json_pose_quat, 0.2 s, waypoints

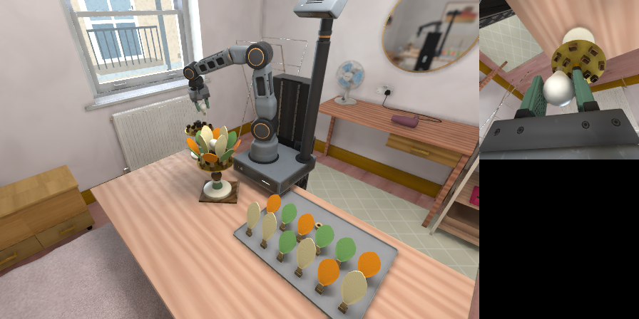R 176 -331 1141, -18 2 -98, 91 -37 -17, 40. Base. Camera 859 657 1573, -58 -61 -54, -72 70 -1
{"arm": {"position": [0.176, -0.331, 1.141], "rotation": [0.058, -0.826, -0.557, 0.068], "gripper": 0.040}, "base": [0.000, 0.000, 0.000]}

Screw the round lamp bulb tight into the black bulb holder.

{"arm": {"position": [0.166, -0.381, 1.121], "rotation": [0.027, -0.795, -0.605, 0.033], "gripper": 0.038}}
